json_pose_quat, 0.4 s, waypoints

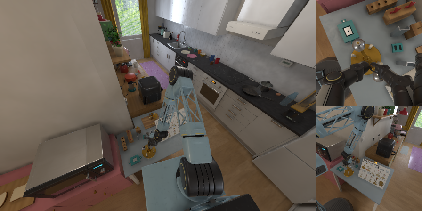R 463 159 209, 18 37 -91, 96 -29 7, 0, tips 0 -12 175, 30 107 171, 0 10 177, -30 95 176. Base. Camera 17 184 1237, 66 -17 -73, -25 -97 0
{"arm": {"position": [0.463, 0.159, 0.209], "rotation": [0.097, -0.780, -0.589, -0.187], "gripper": 0.000, "thumb": [0.000, -0.012, 0.175], "index": [0.030, 0.107, 0.171], "middle": [0.000, 0.010, 0.177], "ring": [-0.030, 0.095, 0.176]}, "base": [0.000, 0.000, 0.000]}

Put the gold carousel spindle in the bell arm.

{"arm": {"position": [0.464, 0.162, 0.208], "rotation": [0.097, -0.780, -0.588, -0.189], "thumb": [0.000, 0.000, 0.170], "index": [0.030, 0.106, 0.171], "middle": [0.000, -0.008, 0.169]}}
